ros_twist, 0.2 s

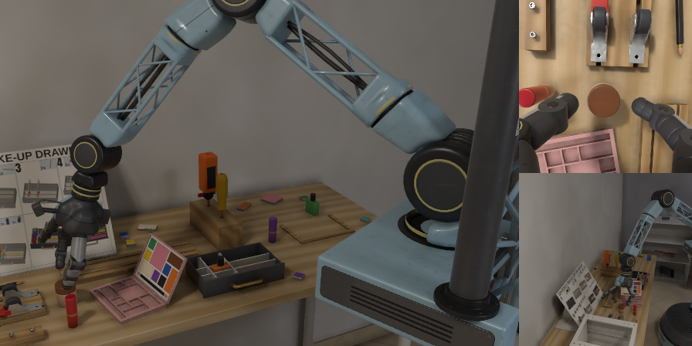R 776 310 87, 15 27 -95, 91 -40 3, 60, tips 0 -43 176, 30 124 157, 0 41 178, -30 122 159. Base. Camera -289 972 782, 58 -73 -36, -78 -63 3

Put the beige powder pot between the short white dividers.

twist: {linear: {x: -0.004, y: -0.001, z: -0.073}, angular: {x: 0.00, y: 0.00, z: 0.00}}
gripper: {position: 0.056}
thumb: {thumb_x: 0.000, thumb_y: 0.017, thumb_z: 0.000}
index: {index_x: 0.000, index_y: 0.000, index_z: 0.000}
middle: {middle_x: 0.000, middle_y: -0.018, middle_z: 0.000}
ring: {ring_x: 0.000, ring_y: 0.000, ring_z: 0.000}
cmd_vel: {linear: {x: 0.000, y: 0.000}, angular: {z: 0.00}}
